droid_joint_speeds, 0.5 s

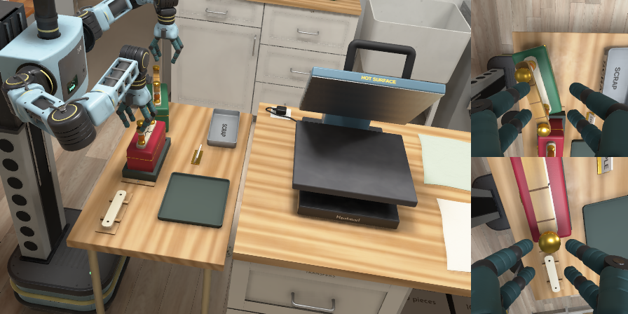R joints 101 44 -82 125 -75 98 -87, 354 -114 216, 0 0 -100, 98 -20 0, 36, tips 19 -26 131, 19 26 131, -19 26 131, -19 -26 131. L joints 111 74 -86 126 -70 106 55, 353 269 254, 0 0 -100, 100 0 0, 44, tips 19 30 131, 19 -30 131, -19 -30 131, -19 30 131. Torso joints 653. Base. Camera 736 -1334 1090, -4 79 -61, 99 12 9

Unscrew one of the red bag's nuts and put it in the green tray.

[0.15, -0.08, -0.14, 0.03, 0.08, -0.12, 2.17, 0.68, 0.000, 0.000, 0.000, 0.000, 0.000, 0.000, 0.000, 0.000, 0.000, 0.000, 0.000, 0.000, 0.00, 0.00, 0.00, 0.00, 0.00, 0.00, 0.00, 0.61, 0.000, 0.000, 0.000, 0.000, 0.000, 0.000, 0.000, 0.000, 0.000, 0.000, 0.000, 0.000, 0.001, 0.000, 0.000, 0.000]
